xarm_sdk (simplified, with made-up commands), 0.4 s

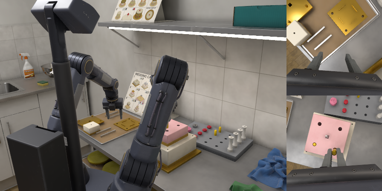R 472 -124 231, 34 0 -94, 0 -100 0, 12. L 545 241 141, 23 11 -97, 43 -90 0, 64. Base. Camera -572 -590 749, 82 47 -33, 48 -87 -3
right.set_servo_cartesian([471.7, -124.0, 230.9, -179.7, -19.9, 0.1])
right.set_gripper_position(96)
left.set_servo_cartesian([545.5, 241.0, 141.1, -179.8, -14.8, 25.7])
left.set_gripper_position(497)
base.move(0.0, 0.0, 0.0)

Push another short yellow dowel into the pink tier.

right.set_servo_cartesian([472.0, -123.8, 209.6, -180.0, -20.5, 0.2])
right.set_gripper_position(3)
left.set_servo_cartesian([545.5, 241.1, 141.1, -179.8, -14.7, 25.7])
base.move(0.0, 0.2, 0.0)
